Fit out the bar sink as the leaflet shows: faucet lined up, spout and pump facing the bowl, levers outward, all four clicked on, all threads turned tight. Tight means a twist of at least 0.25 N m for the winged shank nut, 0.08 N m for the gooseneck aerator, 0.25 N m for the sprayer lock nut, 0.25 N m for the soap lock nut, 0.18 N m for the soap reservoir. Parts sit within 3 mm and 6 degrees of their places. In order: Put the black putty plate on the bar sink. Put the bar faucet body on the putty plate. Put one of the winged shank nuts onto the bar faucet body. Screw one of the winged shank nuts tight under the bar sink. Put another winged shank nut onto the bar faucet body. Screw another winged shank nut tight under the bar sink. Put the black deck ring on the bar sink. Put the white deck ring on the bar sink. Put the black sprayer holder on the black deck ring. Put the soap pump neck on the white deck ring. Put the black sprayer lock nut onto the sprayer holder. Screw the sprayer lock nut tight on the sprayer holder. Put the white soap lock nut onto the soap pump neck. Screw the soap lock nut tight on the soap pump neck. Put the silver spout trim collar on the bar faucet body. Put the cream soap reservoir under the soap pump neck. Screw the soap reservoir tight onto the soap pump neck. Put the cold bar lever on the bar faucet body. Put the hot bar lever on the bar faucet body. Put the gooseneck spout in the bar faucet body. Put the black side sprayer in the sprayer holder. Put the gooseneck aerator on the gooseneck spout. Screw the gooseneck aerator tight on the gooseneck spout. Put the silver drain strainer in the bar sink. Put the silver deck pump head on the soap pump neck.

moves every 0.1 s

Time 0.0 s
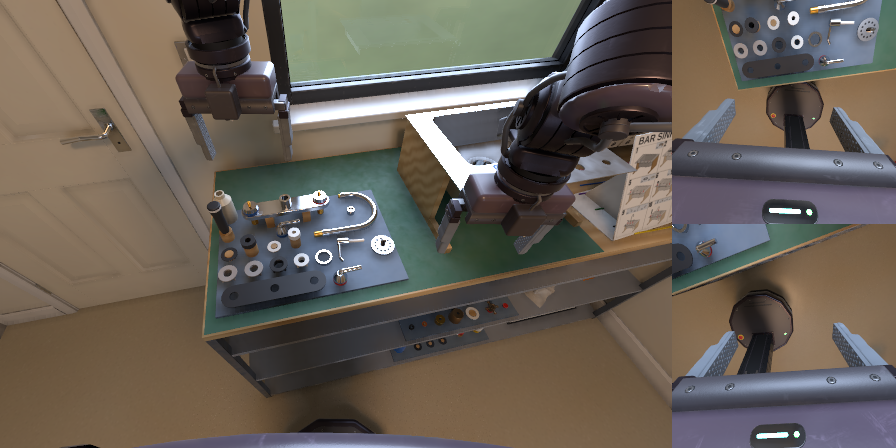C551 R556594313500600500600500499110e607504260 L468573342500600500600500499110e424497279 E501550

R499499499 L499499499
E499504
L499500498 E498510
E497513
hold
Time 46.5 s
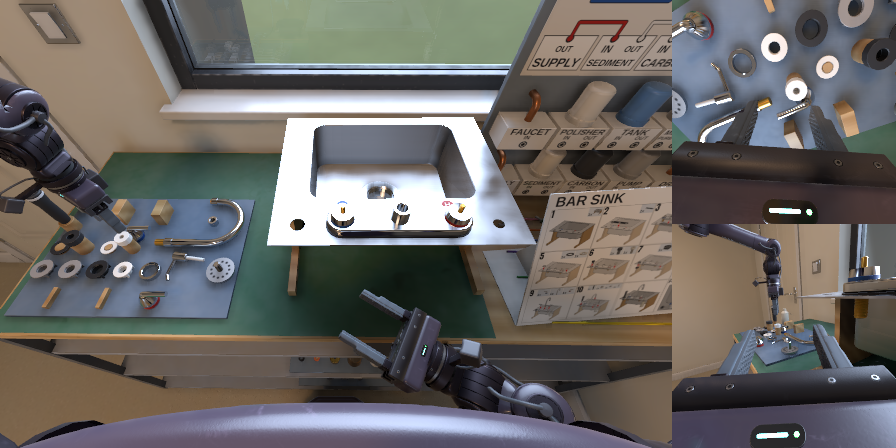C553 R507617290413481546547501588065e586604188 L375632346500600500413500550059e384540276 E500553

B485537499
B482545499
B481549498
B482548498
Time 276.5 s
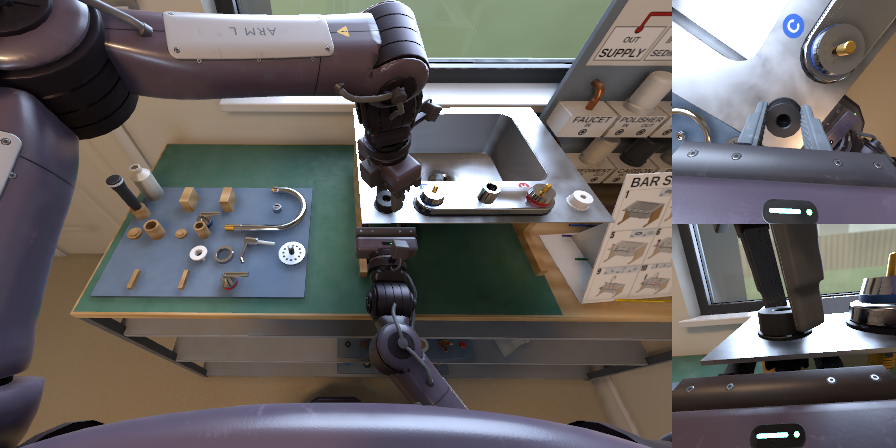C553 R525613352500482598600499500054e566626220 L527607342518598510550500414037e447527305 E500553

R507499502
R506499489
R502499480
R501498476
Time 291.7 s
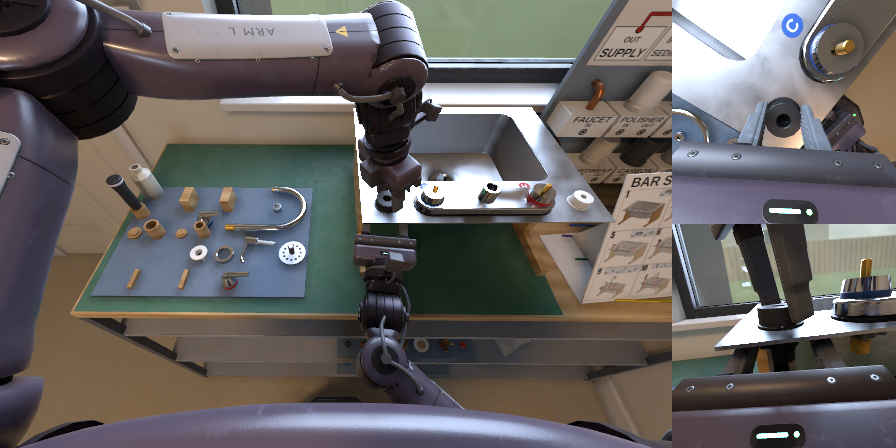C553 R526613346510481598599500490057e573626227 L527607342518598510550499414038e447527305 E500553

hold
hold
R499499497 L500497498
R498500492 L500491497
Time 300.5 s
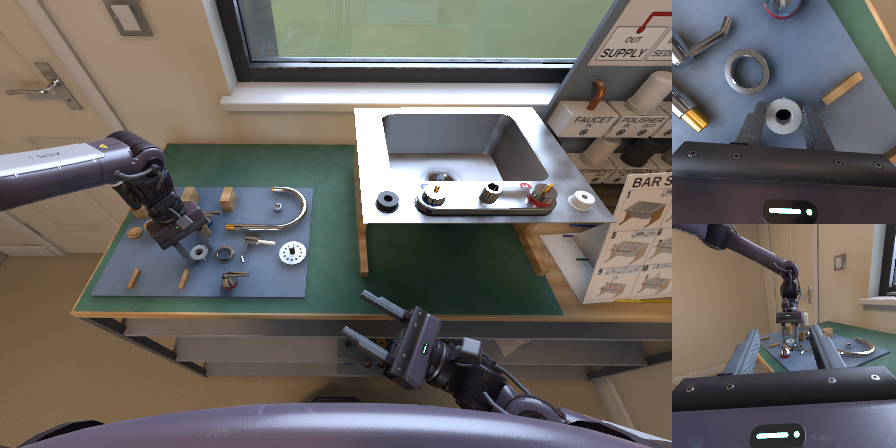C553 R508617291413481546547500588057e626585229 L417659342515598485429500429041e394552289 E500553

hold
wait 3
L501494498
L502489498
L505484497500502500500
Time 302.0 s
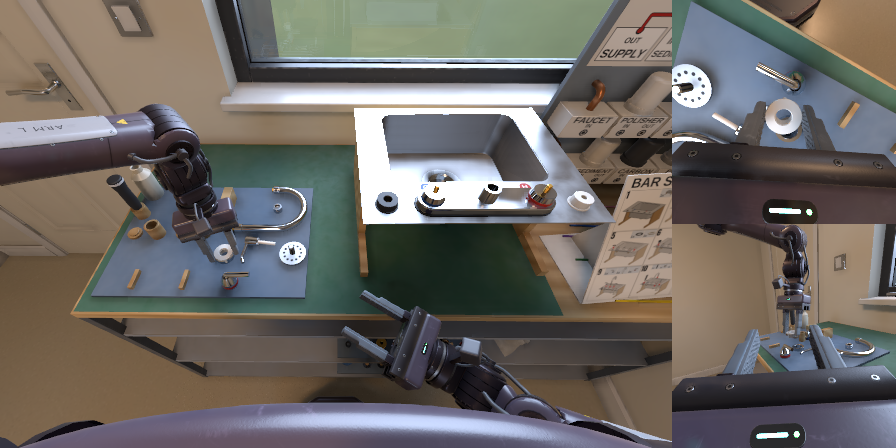C553 R508617292413481546547500588057e626585229 L441641331507598481406500466041e395542290 E500553

L534485484499517500500
L534485483500517500500
L534485483500518499500
L533484484500518499500
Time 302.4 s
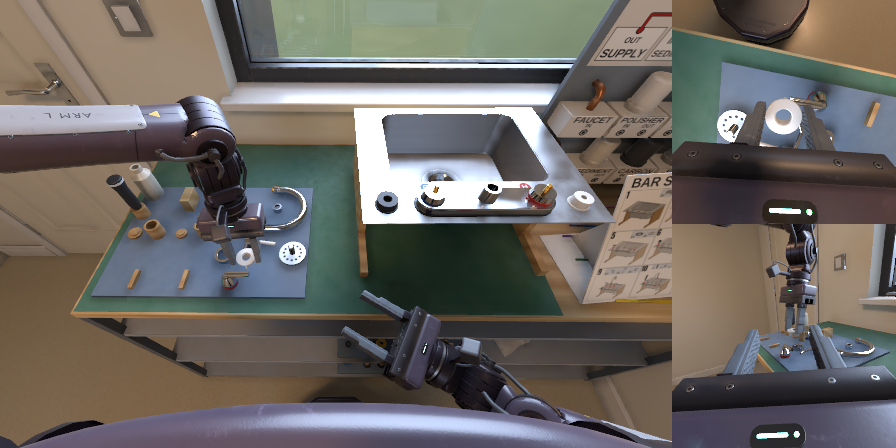C553 R508617292413481546547500588057e626585229 L456634324502598480400501493041e402538294 E500553

L534484484500518500500e526482512
L534485483500518500500e530477511
L534485484500517500500e529482510
L534485484499517500500e528488510
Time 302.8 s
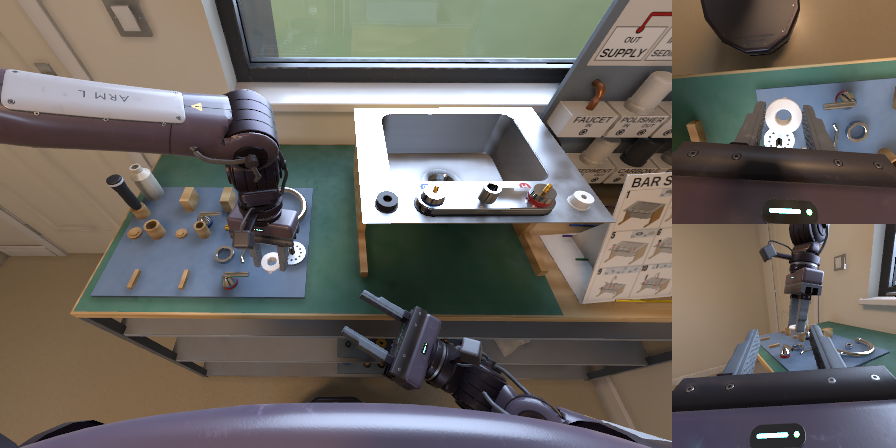C553 R508617292413481546547500588057e625585229 L470628318497598480401500517041e413530299 E500553

L533485484499518499500e530488508
L533485484500518499500e533480504
L533484484500517500500e535480503
L531486485500516500500e532485502
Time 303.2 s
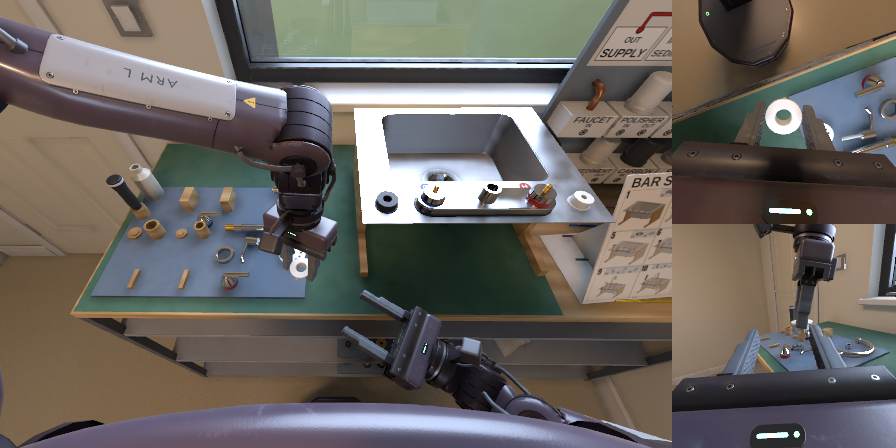C553 R508617292413481546547500588057e625585229 L487621311490598481411500546041e427522301 E500553

L528488487500515499500
L521490490500511500500
L513493493500508500500
L506496496
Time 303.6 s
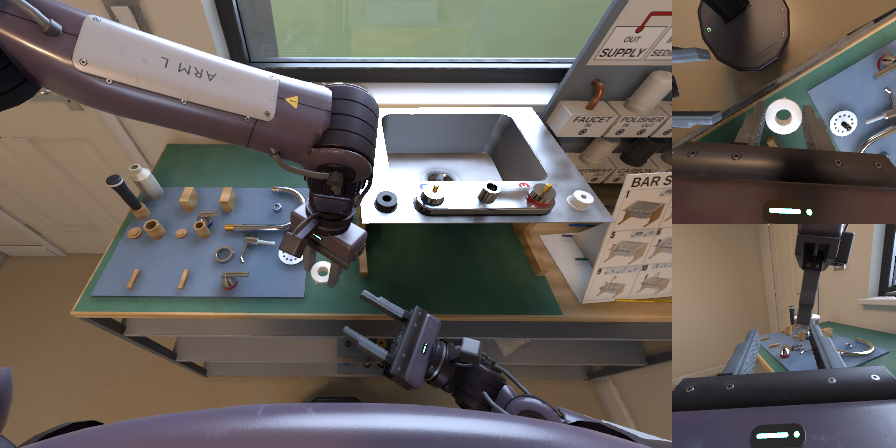C553 R508617292413481546547500588057e625585229 L495617307488598483420500560041e437518301 E500553

hold
hold
hold
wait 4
L498500499
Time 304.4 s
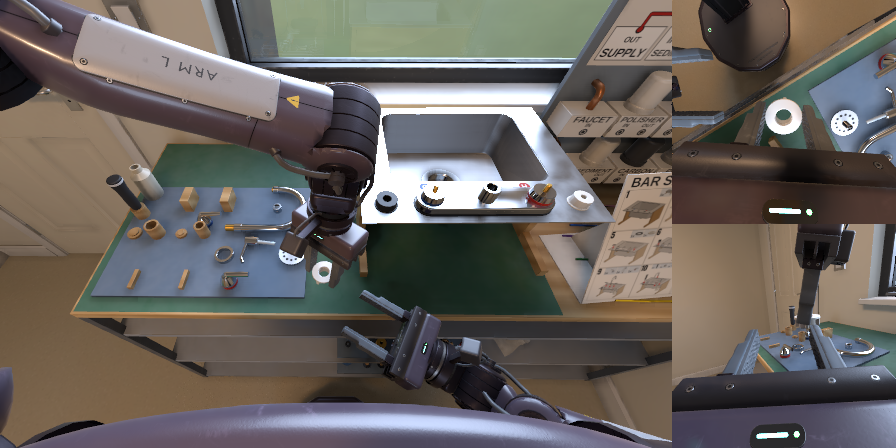C553 R508617292413481546547500588057e625585229 L495617307488598483420500560041e437518301 E500553

hold
hold
hold
B500497500
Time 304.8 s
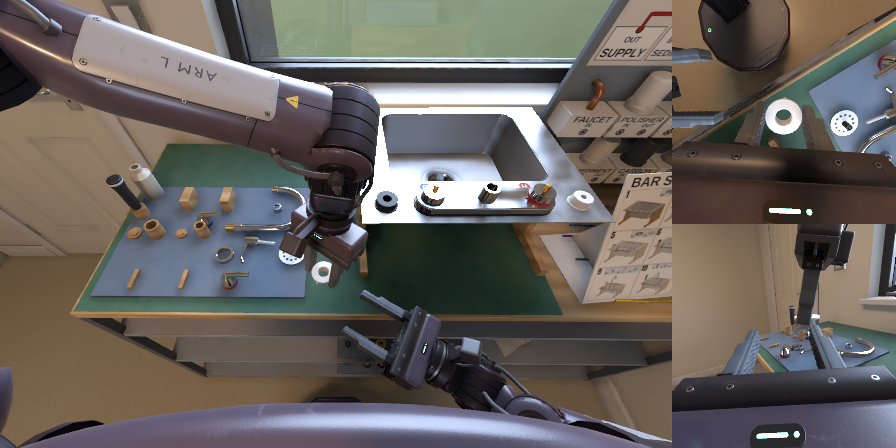C553 R508617292413481546547500588057e625585229 L495617307488598483420501560041e437518301 E500553

B499490500
B498479500
B497468500
B496459501
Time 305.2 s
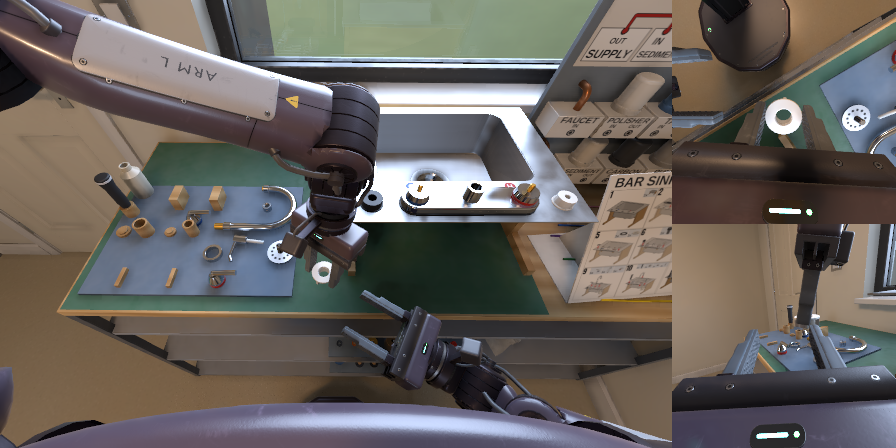C553 R509617291413481546547500588057e625585229 L496617307488598483420501560041e437518301 E500553

B496453501
B495448500
B495446500
B495446501
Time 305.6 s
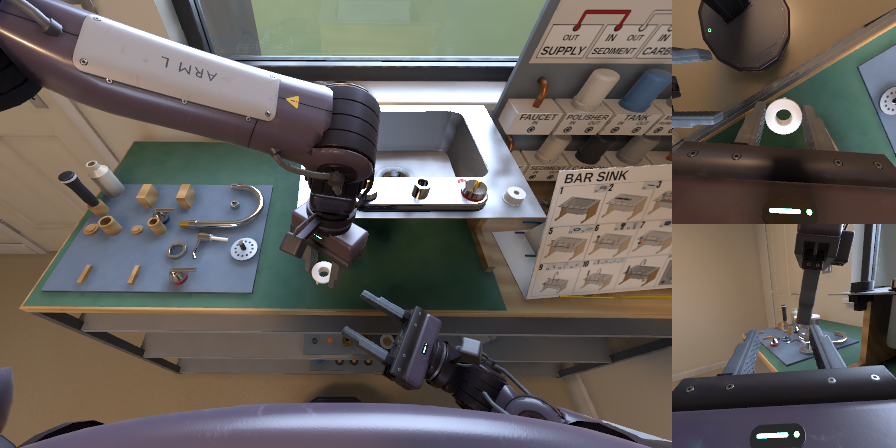C553 R508617292413481546547500588057e622585230 L495617307488598483420500560041e434518302 E500553

B495449501
B495453501
B496459500
B497467500
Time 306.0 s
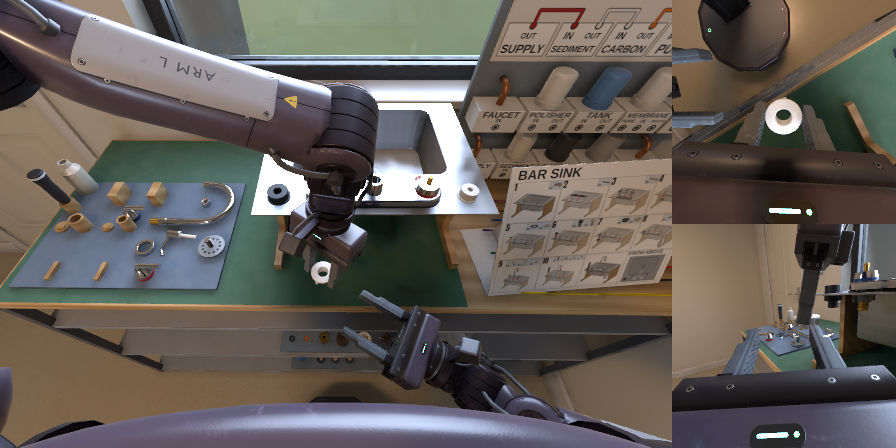C553 R508617292413481546547500588057e624585229 L495617307488598483420500560041e436518301 E500553

B498478500
B499488500
hold
hold
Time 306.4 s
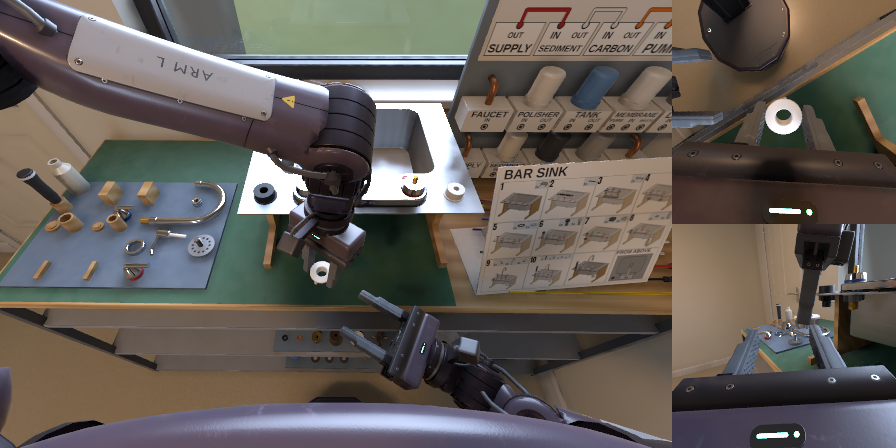C553 R507617292413481546547500588057e625586229 L494618307488598483420500560041e436518301 E500553

hold
hold
L502499498
hold
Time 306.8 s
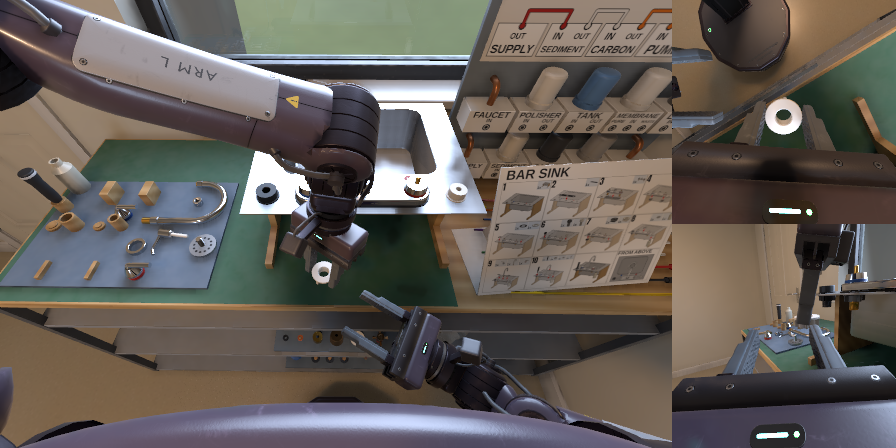C553 R508617292413481546547500588057e625585229 L495617307488598483420501560041e437518301 E500553

hold
hold
hold
hold
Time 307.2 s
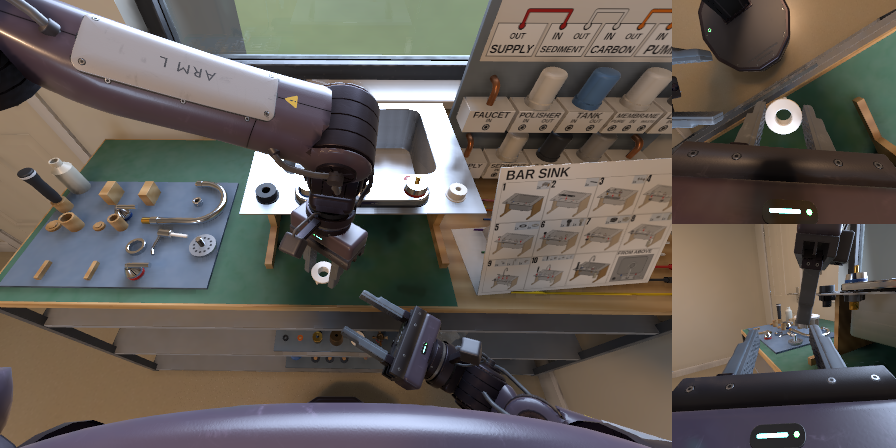C553 R508617292413481546547500588057e625585229 L495617307488598483420501560041e437518301 E500553

R497499509500504500500 L502500498
R494500519500509500500 L505500496
R492499523500510500500
R492499521500509500500
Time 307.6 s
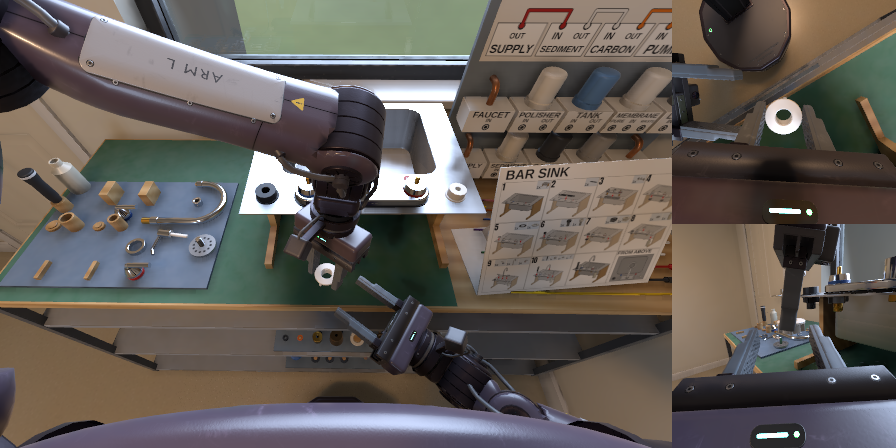C553 R506617300420481556557500582057e622592228 L496618307488598483420500560041e438519301 E500553

R494499512500506500500
hold
L500499499
hold
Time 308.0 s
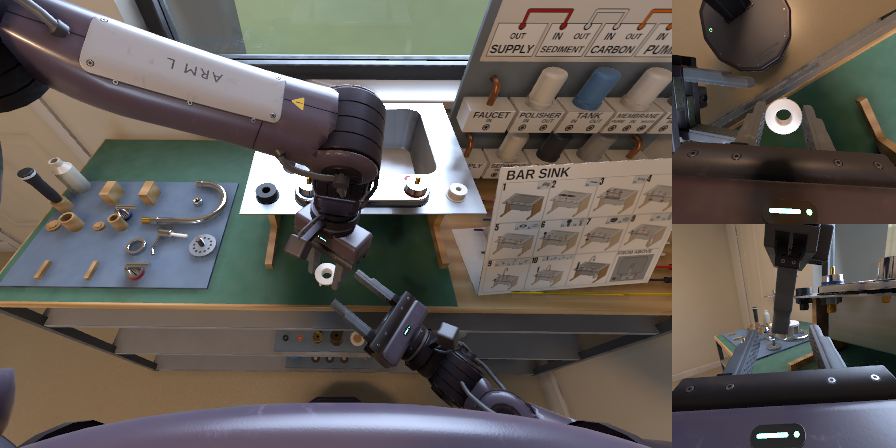C553 R505617302422481559560500580057e620595227 L497617307488598483420501560041e438519301 E500553

hold
R496500501
R492500504
R488500507
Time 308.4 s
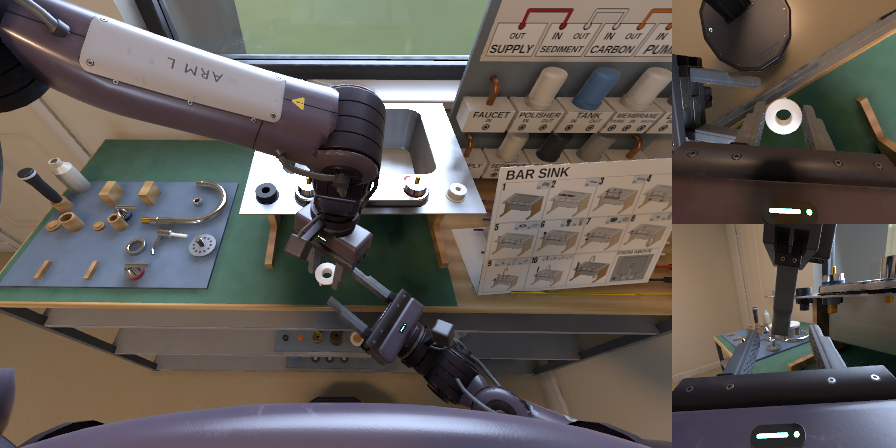C553 R503617304422480559560500580057e618597228 L497617307488598483420500560041e438519301 E500553

R485500510
R485499511500500499500
R485499510
R488500507
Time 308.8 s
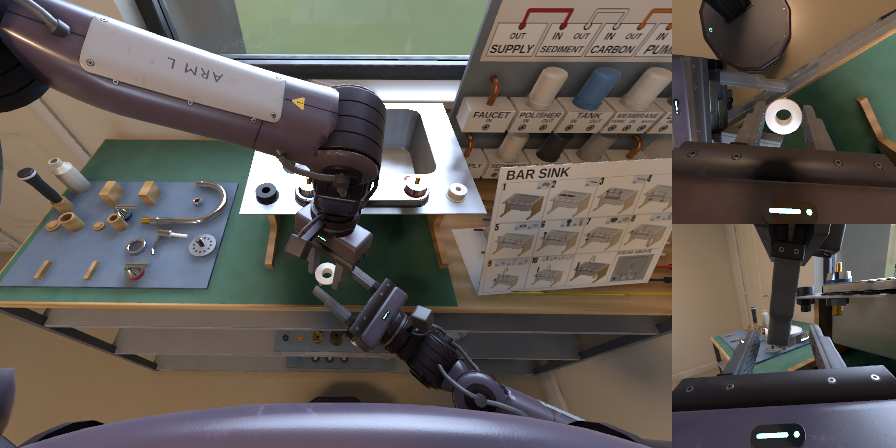C553 R497617308422481559560500580057e614603230 L497617307488598483420500560041e439519301 E500553

R491500505
R495499502
hold
hold
R500500499500499500460
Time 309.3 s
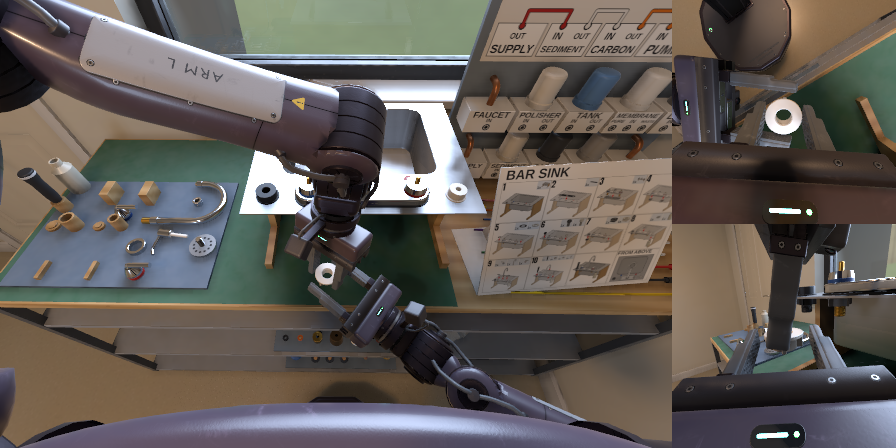C553 R495617310422481559560500580057e612605231 L497617307488598483420500560041e439519301 E500553

R499500499500499500460
R499499499500500500460
hold
hold
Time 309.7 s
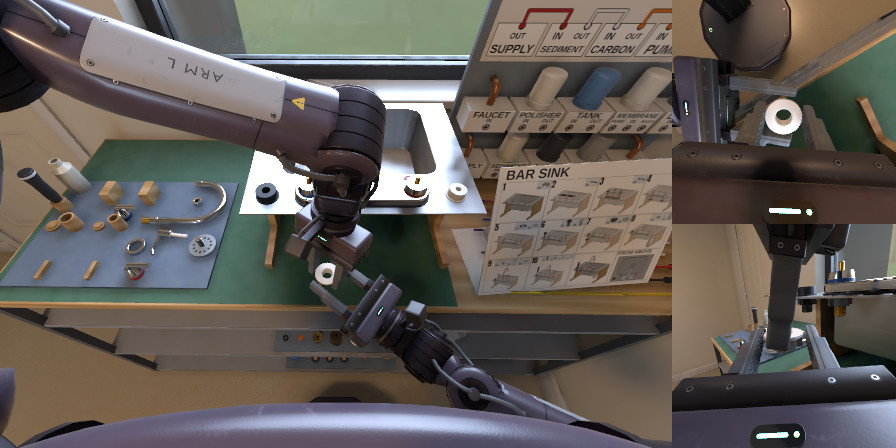C553 R495617309421481559560500580042e612605231 L497617307488598483420501560041e439519301 E500553

R499500499500500500460
R499500499500500500490
R499500499500500499490
R499500499500500499490
hold
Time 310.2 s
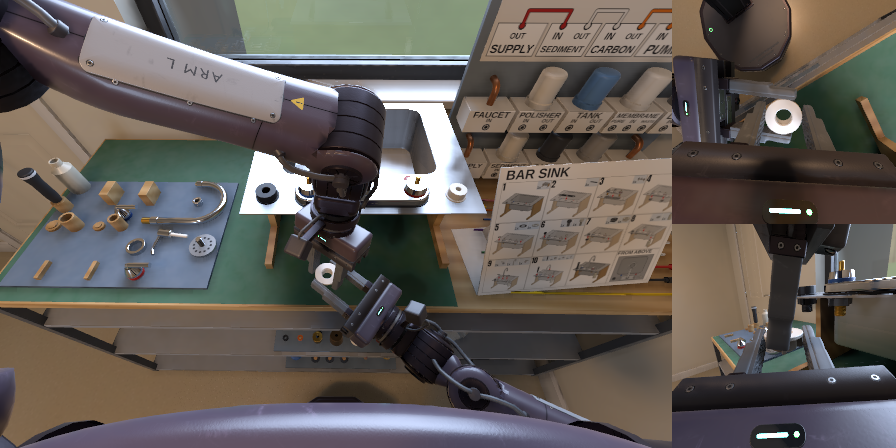C553 R495617309421482559560500580041e612605231 L497618307488598483420501560041e438519301 E500553

hold
hold
hold
L499499499500501500515
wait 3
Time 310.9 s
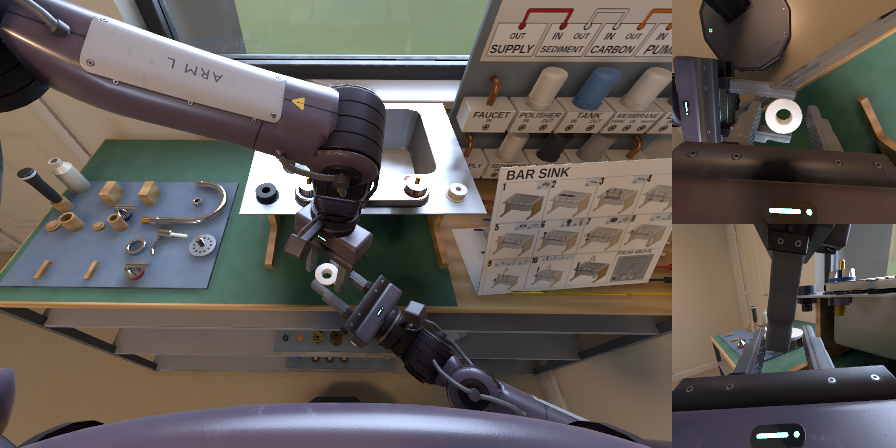C553 R495617309421482559560500580041e612605231 L497617307488598483420501560056e439519301 E500553

hold
hold
L499496499
L499490499e501492496
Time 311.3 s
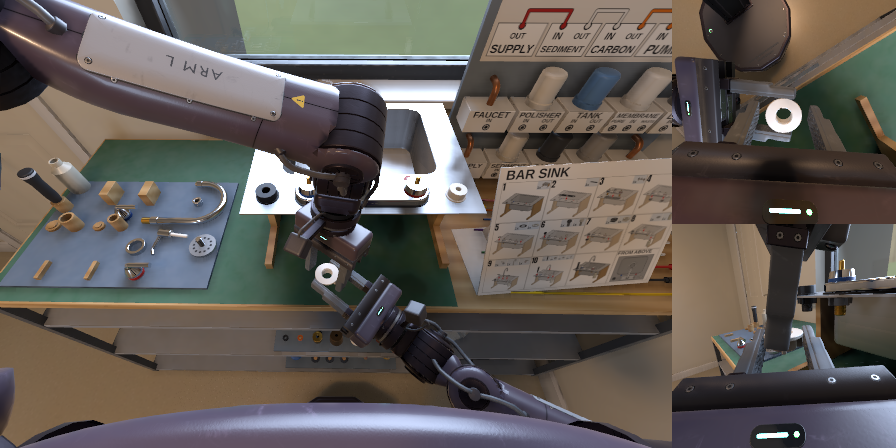C553 R495617309421482559560500580041e612605231 L497616307488598483420501560056e439518301 E500553

L499483498e502483491
L499477498e501480488
L498477499
R499499499 L499481499
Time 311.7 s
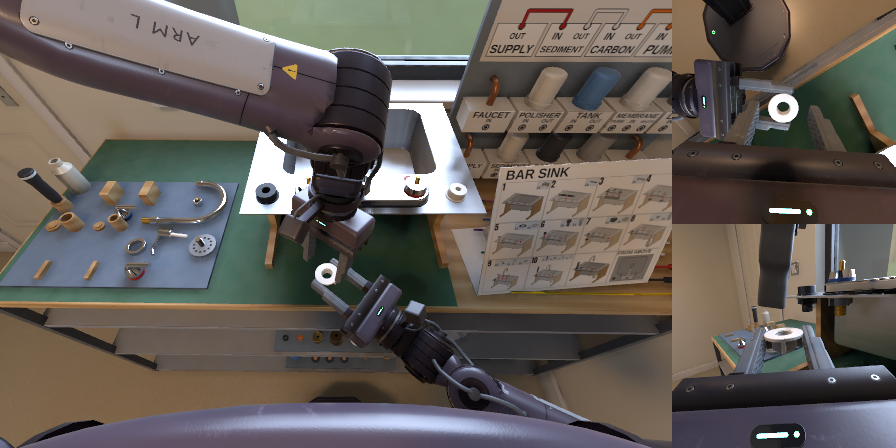C553 R495617310421482559560500580041e612605231 L497607307488598483420501560056e438511297 E500553

L499488499
L499495499
hold
hold
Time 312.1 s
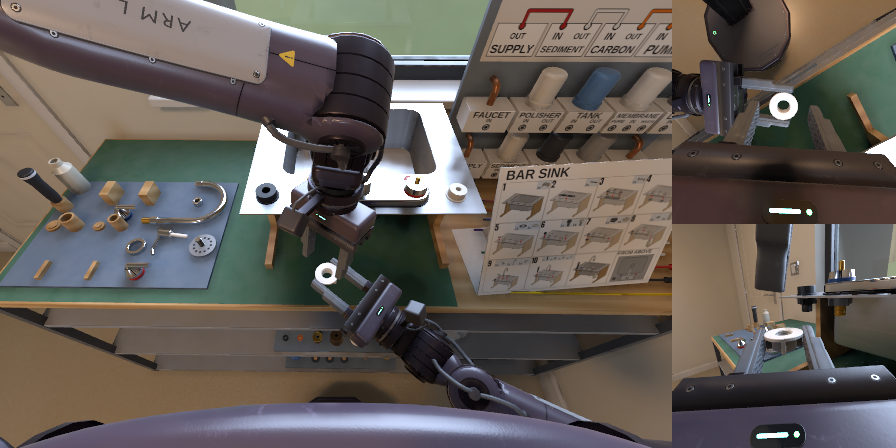C553 R495617310421482559560500580041e612605231 L497605307488598483420501560056e438509296 E500553

R504500501500503500500 L501498500500496501492
R510500503500507500500 L504496501500493501500
R516500506500510500500 L508494503499489500500e507497498
R520500509500513500500 L510492505498485500500e509494496
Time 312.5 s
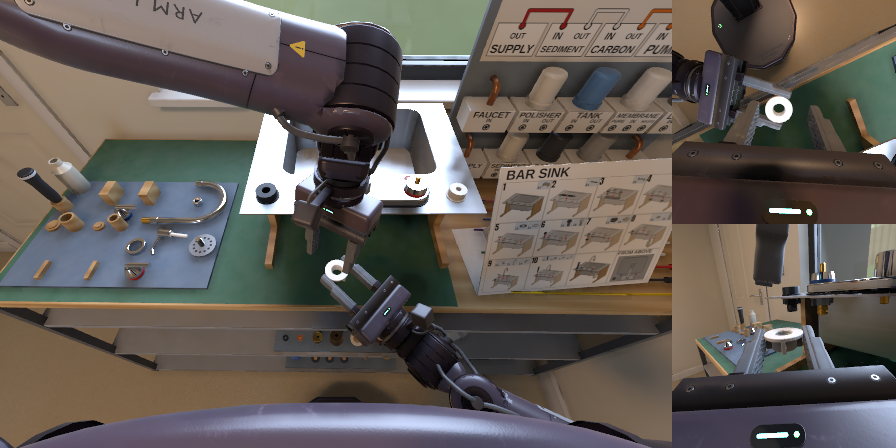C553 R501618312428482568569500573041e612604228 L500603308489597480413500549053e440509296 E500553

R523500510501516500500 L511491506498483501500
R526500511500517500500 L512491505498483501500
R527501512500518500500 L512491506498482501500
R527501511500518500500 L513490506498482501500e508500500
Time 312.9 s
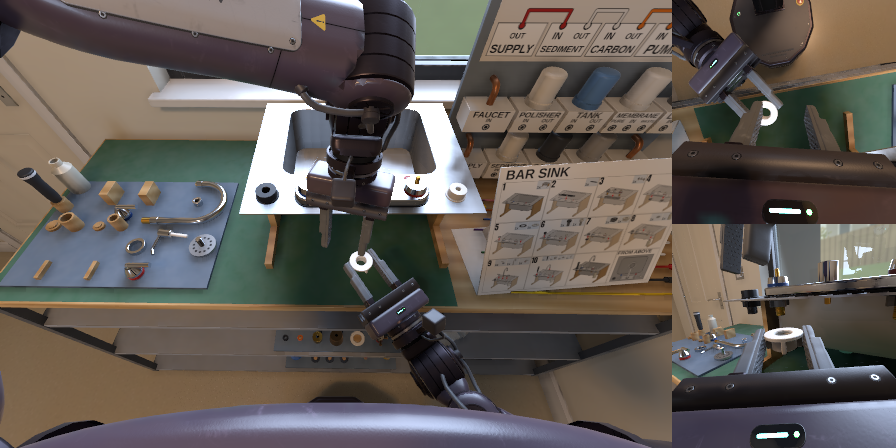C553 R513618318448482584585500553041e610605222 L505599311494597474403500523048e443509296 E500553

R527501510500518500500 L513490506498482500500e508496498
R528500510500518500500 L513490506498482500500e505500500
R527501510500518499500 L513490506498482500500
R527500510500518499500 L513491506498482500500
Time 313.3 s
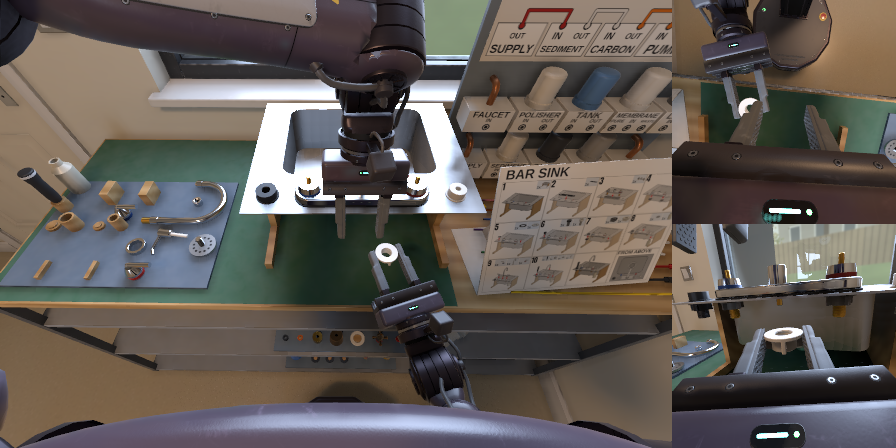C553 R525619323473482595596499528041e604609216 L512595315501596471400500495048e445509296 E500553

R528500510500517500500 L513491507498482500500
R528501509500517500500e483511495 L513492507498481499500e503504503
R528501509500518500500e481512497 L514494507498481499500e502502501
R528500508500518500500 L515496507498482499500
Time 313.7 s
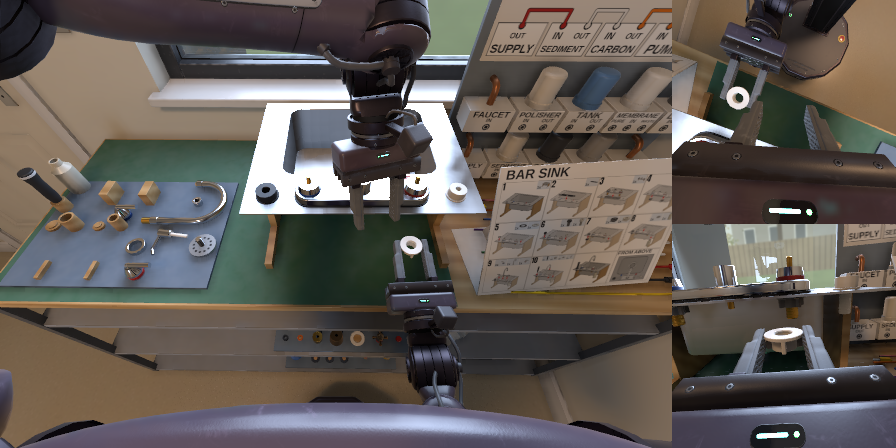C553 R537619327495482598600499505041e597613213 L518592318509595469405500470048e446511297 E500553

R528500508500518500500 L515498507498482499500
R527501508499517500500 L515499508498482499500
R525500507500516500500 L516499509498482498500
R523500505500515500500 L516500509499482498500
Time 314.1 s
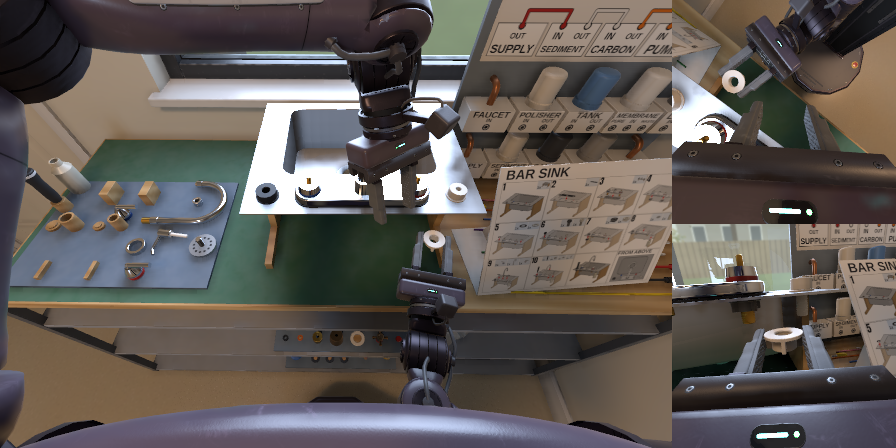C553 R551620331524483596597499476041e587618212 L526592322521593470419500442048e447516300 E500553

R517499504500511500500 L515500508499482498500
R511499502500508500500 L515499508498482498500
R506500500 L516499509498482498500
L516499509499482498500
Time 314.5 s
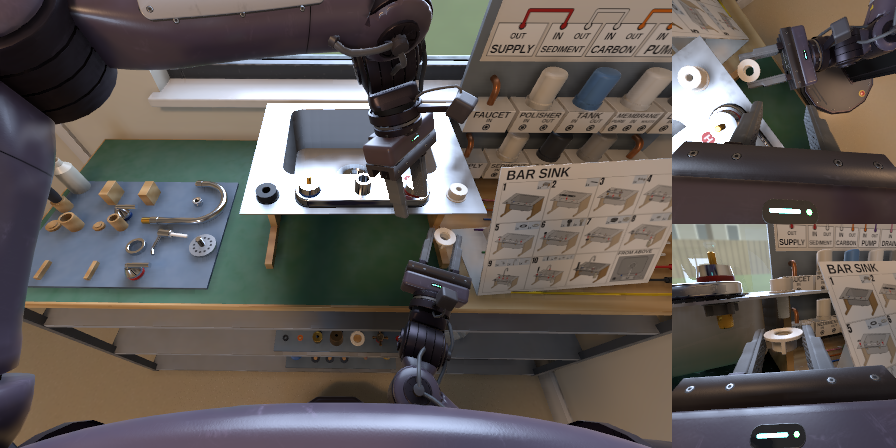C553 R556620332533483593594499466041e582621213 L533592327531592475438500422048e447522303 E500553

L516499509499482498500
R499499499 L515499509499481498500
L515499509499482498500
L515500510499482498500
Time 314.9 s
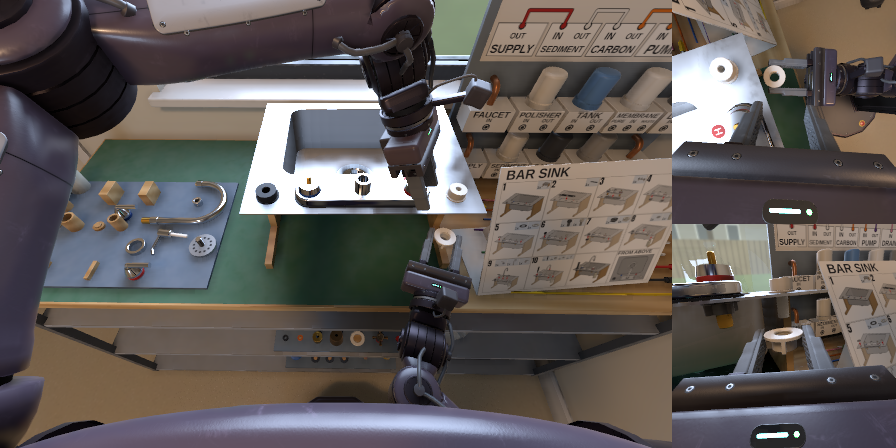C553 R556620332533483593594499466041e582621213 L541592332539591484463499407048e447527305 E500553

L515501510500482498500
L515502509500482497500
L515503509500482497500e503509503
L513505510500482498500e504507502
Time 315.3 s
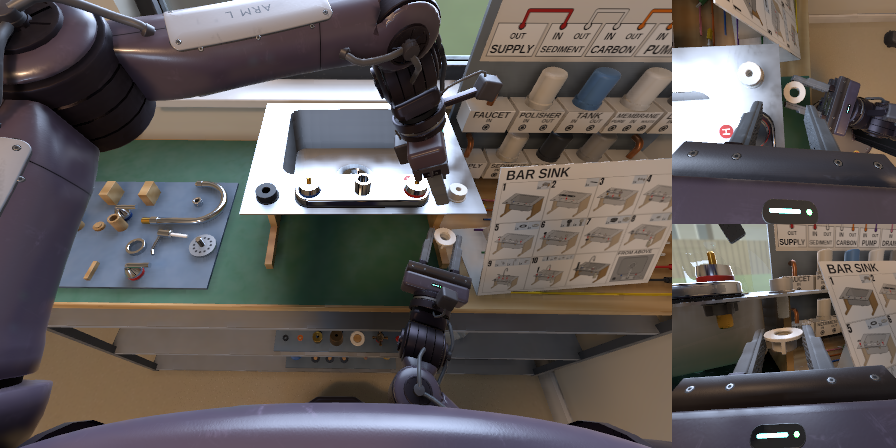C553 R556620332533483593594499466041e582621213 L548593336545589495490500401048e448531307 E500553

R499499499 L514504510500482497500e505508502
L514504509500481497500
L513504509501481498500
L513505510501482498500
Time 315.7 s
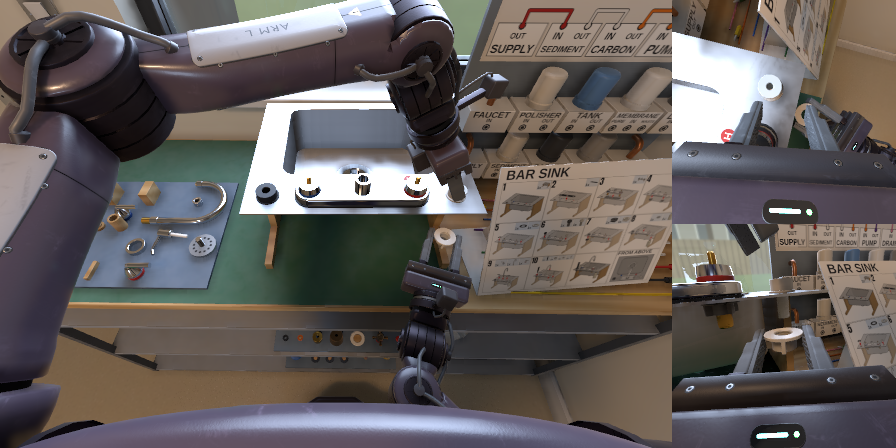C553 R556620332533483593594499466041e582621213 L554595341548588507516500401048e451534307 E500553

L513505510501482497500
L513505510501482497500
L511507508501484498500
L509509507501487498500
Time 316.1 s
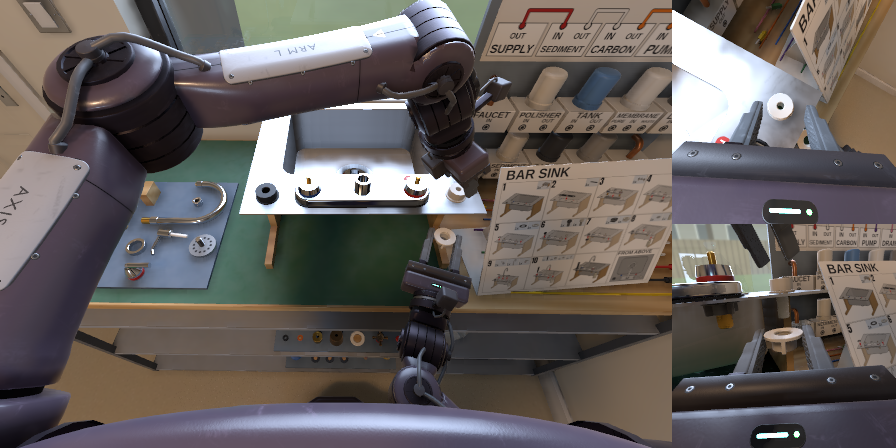C553 R555620332533483593594499466041e582621213 L560599346547586522543499410048e456538308 E500553

L506512505501490499500
L503515502501494499500
L500514501
L498511499500499500500
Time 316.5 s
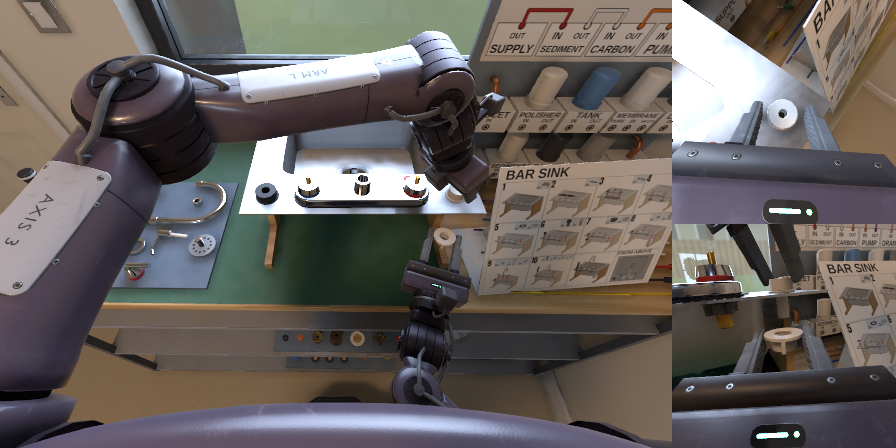C553 R555620332533483593594499466041e582621213 L561605347546585526550500414048e458542308 E500553

hold
L499500498
L499499498500501500460
L499499499500501500460
